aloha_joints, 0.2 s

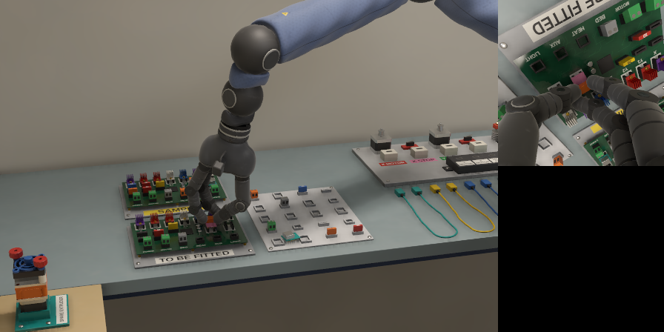R joints 108 20 -109 96 -70 2 153, 848 0 41, 24 4 -97, 94 23 25, 0, tips 0 -11 175, 15 17 178, -15 -3 173. Torso joints 524. Base. Camera 5 1235 774, 48 -78 -39, -85 -52 -1
[1.893, 0.347, -1.910, 1.683, -1.214, 0.041, 2.666, 0.00, 0.000, -0.011, 0.175, 0.015, 0.017, 0.178, -0.015, -0.003, 0.173, 0.524, 0.000, 0.000, 0.000]

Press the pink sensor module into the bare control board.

[1.884, 0.344, -1.914, 1.681, -1.210, 0.033, 2.667, 0.00, 0.000, 0.013, 0.163, 0.015, -0.018, 0.160, -0.015, -0.015, 0.166, 0.524, 0.000, 0.000, 0.001]
